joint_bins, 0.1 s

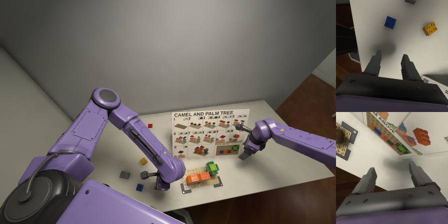R joints 101 40 49 87 83 67 -53, 540 -250 881, 0 0 -100, 97 -25 0, 80. L joints 87 26 55 129 -78 -94 61, 246 125 855, -9 29 -95, 96 29 0, 48. Torso joints 825. Base. Camera 123 27 1537, 61 23 -76, 35 -93 0

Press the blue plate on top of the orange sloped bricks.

129 128 128 128 128 128 128 217 125 146 118 138 104 133 118 132 127 128 128 128
